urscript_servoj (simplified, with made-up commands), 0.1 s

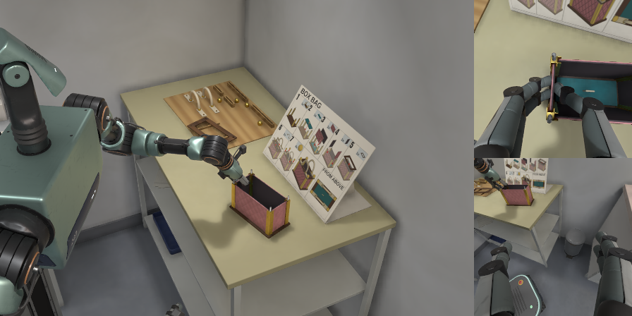R joints -21 45 136 70 -48 60, 411 -152 216, 50 71 -50, 82 -58 0, 126, tips 0 -75 146, 12 74 147, -12 74 147. L joints -7 43 113 14 -87 151, 456 486 101, 33 41 -85, 74 -67 -4, 0, tips 0 8 145, 12 -8 147, -12 -8 146. Torso joints 804. Base. Camera 542 -838 1251, -6 78 -62, 100 9 1
right: servoj([-0.3651, 0.7927, 2.3806, 1.2168, -0.8454, 1.0477])
right: rq_move(0)
right: set_thumb([0.000, -0.075, 0.146])
right: set_index([0.012, 0.074, 0.147])
right: set_middle([-0.012, 0.074, 0.147])
left: servoj([-0.1258, 0.7479, 1.9782, 0.2446, -1.5188, 2.6363])
left: rq_move(255)
left: set_thumb([0.000, 0.008, 0.145])
left: set_index([0.012, -0.008, 0.147])
left: set_middle([-0.012, -0.008, 0.146])
set_torso([0.804])
set_base([0.000, 0.000, 0.0000])

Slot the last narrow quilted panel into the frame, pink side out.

right: servoj([-0.3632, 0.7906, 2.3806, 1.2161, -0.8479, 1.0484])
left: servoj([-0.1253, 0.7461, 1.9749, 0.2458, -1.5185, 2.6354])
left: set_thumb([0.000, 0.009, 0.145])
left: set_index([0.012, -0.009, 0.147])
left: set_middle([-0.012, -0.009, 0.146])
set_base([0.000, 0.000, -0.0001])
